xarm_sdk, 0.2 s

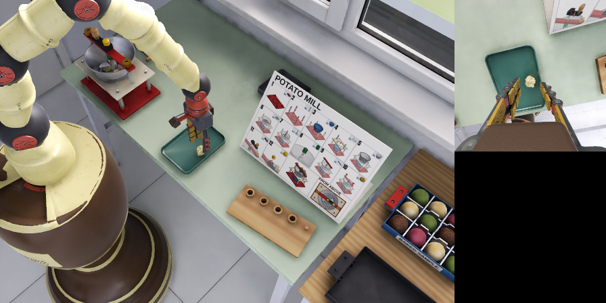R 317 -351 72, -1 1 -100, -58 -81 0, 47. Base. Camera -389 -692 1254, 50 18 -85, 33 -94 0
arm.set_servo_cartesian([317.0, -350.8, 72.1, -179.9, 0.4, -35.5])
arm.set_gripper_position(305)
base.move(0.0, 0.0, 0.0)

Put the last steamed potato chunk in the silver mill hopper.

arm.set_servo_cartesian([316.3, -350.5, 45.7, -179.9, 0.3, -35.5])
arm.set_gripper_position(286)
base.move(0.1, 0.2, 0.0)
